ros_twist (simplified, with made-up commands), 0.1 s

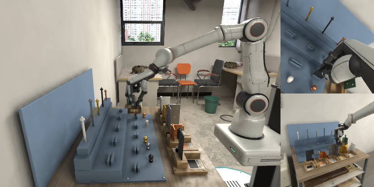R 669 -47 53, 9 -1 -100, 100 0 9, 0, tips 21 57 176, 33 75 178, 9 75 178, -14 57 85, -30 57 77. Base. Camera 675 801 359, -3 -96 -29, -100 4 0

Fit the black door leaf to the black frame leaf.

twist: {linear: {x: -0.037, y: 0.066, z: 0.104}, angular: {x: 0.01, y: 0.00, z: 0.39}}
gripper: {position: 0.001}
thumb: {thumb_x: 0.000, thumb_y: 0.000, thumb_z: 0.000}
index: {index_x: 0.000, index_y: 0.000, index_z: 0.000}
middle: {middle_x: 0.000, middle_y: 0.000, middle_z: 0.000}
ring: {ring_x: -0.004, ring_y: 0.003, ring_z: -0.018}
little: {little_x: -0.002, little_y: 0.005, little_z: -0.015}
cmd_vel: {linear: {x: 0.000, y: 0.000}, angular: {z: 0.00}}
